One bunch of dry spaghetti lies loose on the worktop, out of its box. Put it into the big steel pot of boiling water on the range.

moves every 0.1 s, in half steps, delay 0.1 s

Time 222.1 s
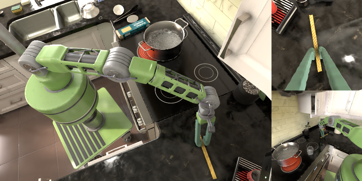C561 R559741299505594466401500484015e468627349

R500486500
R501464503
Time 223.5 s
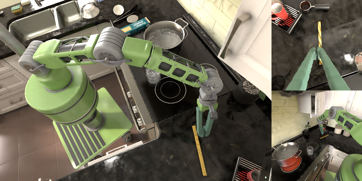C561 R558720306506594466401500484000e465607354

hold
hold
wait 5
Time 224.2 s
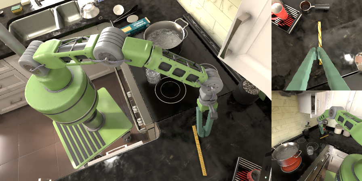C561 R558720306506594466401500484003e465607354

hold
hold
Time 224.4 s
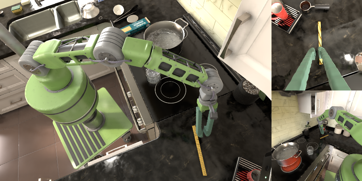C561 R558720306506594466401500484019e465607354

hold
hold
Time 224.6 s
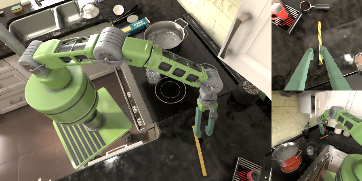C561 R558720306506594466401500484030e465607354

hold
R496508499
R492520497500502500500
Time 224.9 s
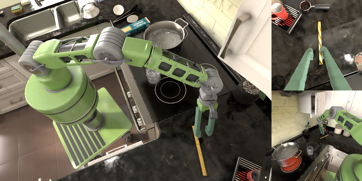C561 R558720306506594466401500484030e465607354

R488540492500506500500
R483560486500512500500
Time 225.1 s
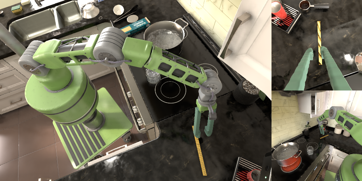C561 R557722306505594466401500484030e465607353

R484566484500514500500
R490560486501510498500
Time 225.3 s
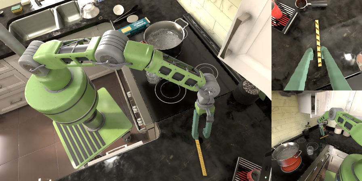C561 R554730304503594466401500490030e467613352

R497548491
R499534494
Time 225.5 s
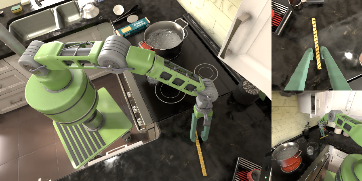C561 R554736303503594466400500493030e467617351

R501522498500500500500
R501514498
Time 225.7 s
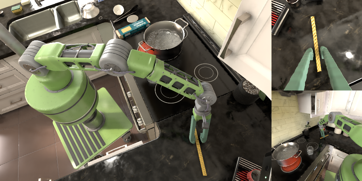C561 R554740302503594466400500493030e468619351

R500510500
hold
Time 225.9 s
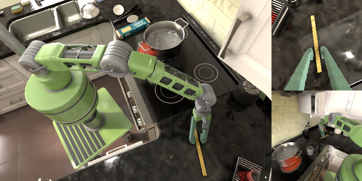C561 R554741302502594466400500493030e468620351

hold
R500504500
R500506500500500500490
R500508500500500500490
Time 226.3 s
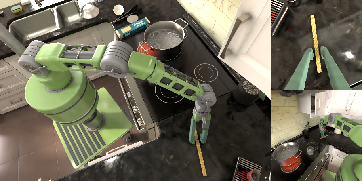C561 R554741302502594466400500493030e468620351

R500508500500500500490
hold
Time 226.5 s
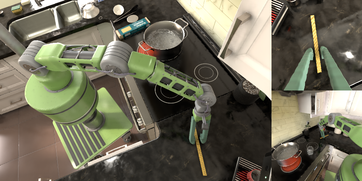C561 R554741302502594466400500493030e468620351

hold
R500508500500500500490
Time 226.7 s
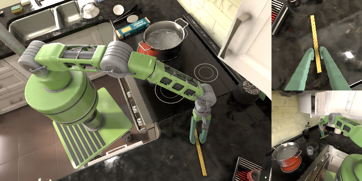C561 R554741302502594466400500493021e468621351

R500508500500500500490
R500508500500500500490
R500508500500500500490
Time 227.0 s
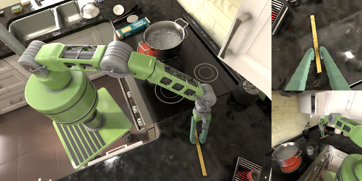C561 R554741302502594466400500493021e468621351

hold
R502508501500500500490
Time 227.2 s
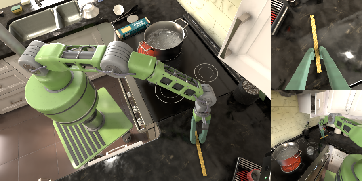C561 R553741302502594466400500493016e468620351

R503508499500500500492
R503508499500500500492
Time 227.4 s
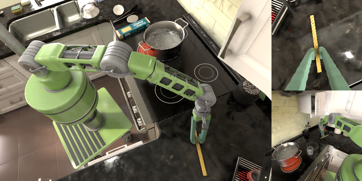C561 R553741302502594466400500493015e468620351

R503508499498500499493
R503506499
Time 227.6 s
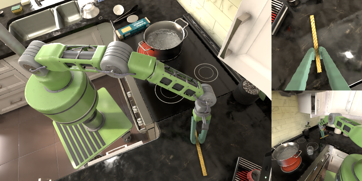C561 R554741302502594466400500493015e468620351

R502498501
R502488501
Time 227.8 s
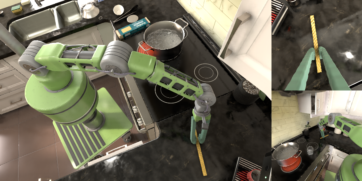C561 R554741302502594466400500493015e468620351

R501466503
R499446509
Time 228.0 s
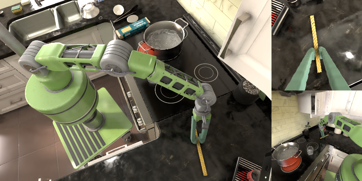C561 R554738303503594466400500493015e467617351

R497430519
R493426529
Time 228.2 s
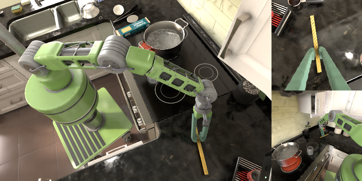C561 R554731305503594466400501493015e466611352

R493438529
R493458524
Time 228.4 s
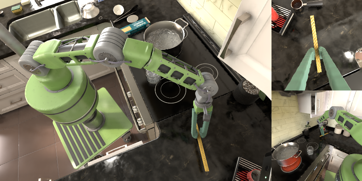C561 R553723308503594465400501493015e465604354

R497480515
hold
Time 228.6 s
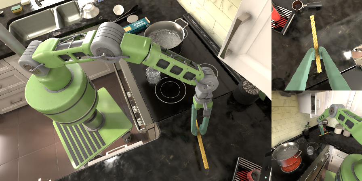C561 R552720310503594465400500493015e464602355

hold
hold
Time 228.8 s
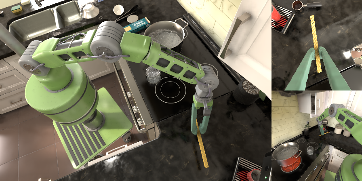C561 R552720310502594466400500493015e464602356

hold
R497488508
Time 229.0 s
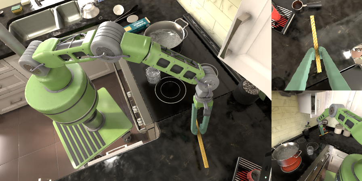C561 R552720310502594466400500493015e464602355

R495472518501498498500
R489458545501496498500
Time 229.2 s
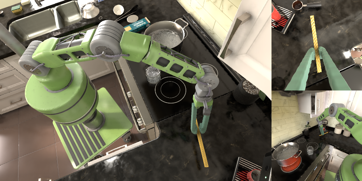C561 R552718312503594466400501492015e463599356

R481452571501494498500
R478452589501492496500
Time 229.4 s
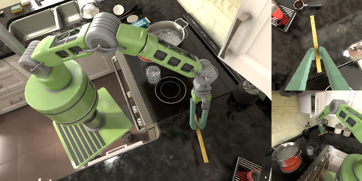C561 R550713319505594466401502490015e460591360

R477454595502492494500
R476458597503492492500
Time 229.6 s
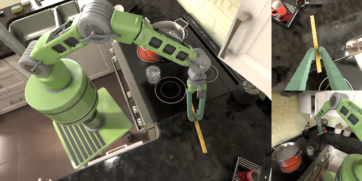C561 R548709327508594466401504487015e458586363

R474462599503492492500
R476464600503490492500
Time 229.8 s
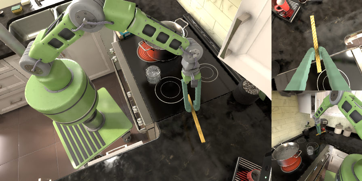C561 R545703340514593467402509483015e452575371

R476466600504490491500
R475472601504492491500
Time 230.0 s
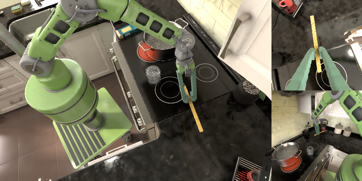C561 R542700351519593468403513479015e447568376

R474476603504492491500
R474478603504490493500
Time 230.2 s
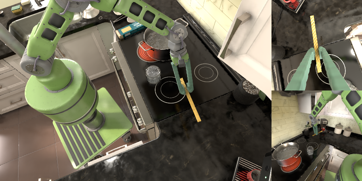C561 R540697363524592470404517477015e442563381

R474482603503490495500
R475486604503490495500
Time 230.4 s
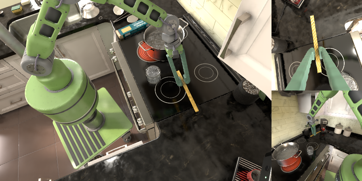C561 R537695374527592472406520473015e438560386

R474492606502490497500
R474494606503490499500
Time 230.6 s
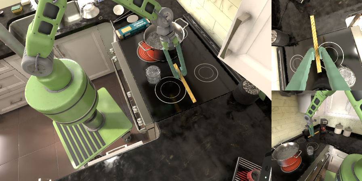C561 R534694385530591473407522470015e435558391

R473498605503490499500
R473500605502490501500
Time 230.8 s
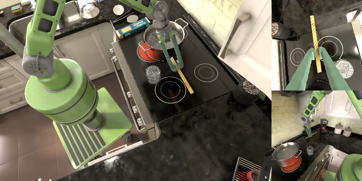C561 R531693397532591475408522466015e433557395

R473500605502490501500
R474500606502490501500
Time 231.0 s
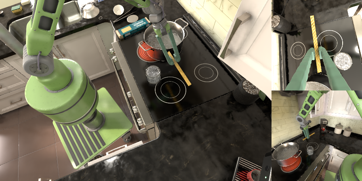C561 R528693409532591476410522463015e431558400

R474500606502490501500
R474500606503490499500
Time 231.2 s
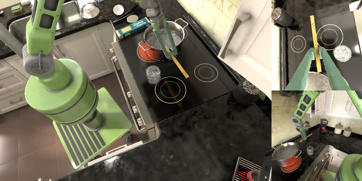C561 R525693420533591477411522460015e430558406

R473500605503490499500
R473500605502490501500
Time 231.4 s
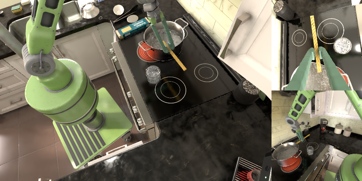C561 R522693432534591478413522457015e428559410

R474500606502490501500
R473502605502490501500
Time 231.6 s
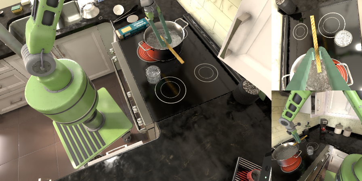C561 R520693443535592480414522454015e427561416

R473500605503490499500
R473500605503490499500
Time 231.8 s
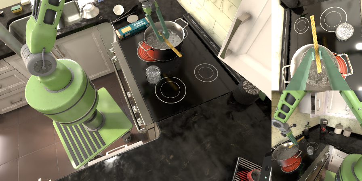C561 R516693455535592481416522451015e425562421

R474500606503490502500
R474502603512490508500
